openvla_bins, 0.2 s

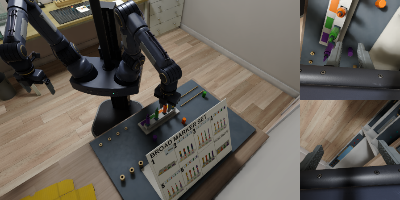R -527 -45 853, -2 62 79, 100 8 -4, 110. L 75 37 859, -2 62 79, 83 45 -33, 31. Base. Camera 1726, 2 -62 -78

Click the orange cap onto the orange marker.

128 128 128 128 128 128 255 163 130 141 128 125 123 71 128 128 128
